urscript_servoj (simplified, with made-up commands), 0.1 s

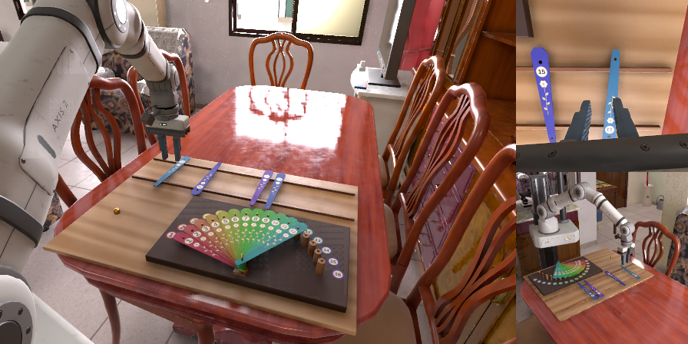R joints -32 56 67 0 57 11, 641 359 86, 0 0 -100, -35 94 0, 28. Torso joints 482. Base. Camera 76 -258 513, 75 43 -51, 51 -86 3
servoj([-0.5524, 0.9845, 1.1711, 0.0022, 0.9895, 0.1946])
rq_move(189)
set_torso([0.482])
set_base([0.000, 0.000, 0.0000])

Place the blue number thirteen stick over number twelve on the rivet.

servoj([-0.5706, 1.0354, 1.0958, 0.0022, 1.0069, 0.3322])
